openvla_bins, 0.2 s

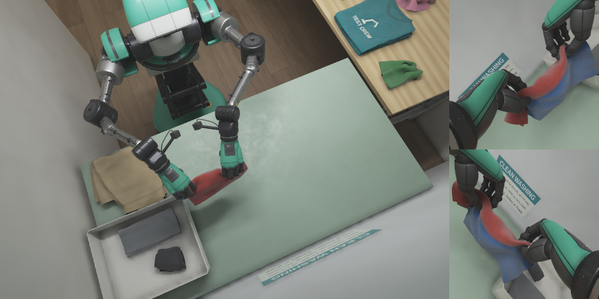R -125 136 952, 21 46 86, 68 57 -47, 2, tips 18 42 123, 24 58 125, 4 59 126, -12 52 122, -27 54 109. L 8 77 971, 3 53 84, -8 -84 53, 8, tips 18 -40 123, 22 -63 126, 4 -63 125, -13 -58 122, -27 -59 109. Base. Camera 1206, -2 -29 -96

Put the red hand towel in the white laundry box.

120 134 120 132 124 120 0 128 128 128 128 128 128 128 128 128 128 128 128 128 128 128 119 130 122 130 126 124 0 128 128 128 128 128 128 127 129 128 128 128 128 128 129 128 128 128 128
